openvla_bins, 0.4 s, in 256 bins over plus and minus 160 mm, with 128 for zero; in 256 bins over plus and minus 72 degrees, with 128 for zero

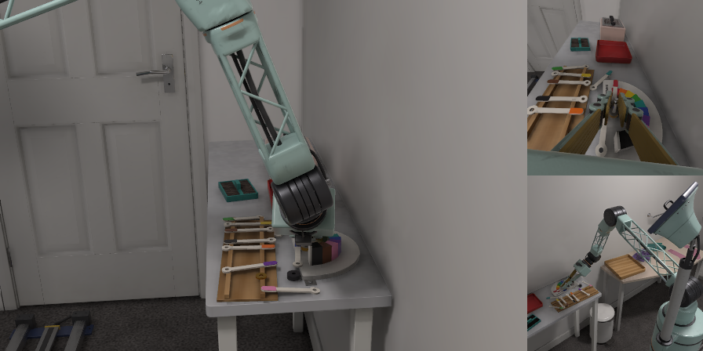R 96 129 1373, 9 29 95, 100 2 -10, 17. Base. Camera 649, -2 -94 -35

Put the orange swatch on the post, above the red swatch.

126 118 106 128 128 128 24 128 128 128
